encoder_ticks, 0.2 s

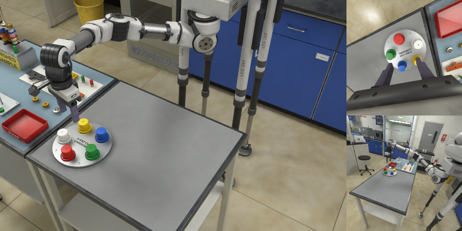R joints 47 105 -82 62 -81 104 -153, 846 -165 172, 1 0 -100, -19 -98 0, 60. Torso joints 522. Base. Camera 1393 579 972, -62 -39 -69, -53 85 0
2586,3244,1119,2748,1130,3228,311,60,522,0,0,2048

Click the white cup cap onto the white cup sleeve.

done
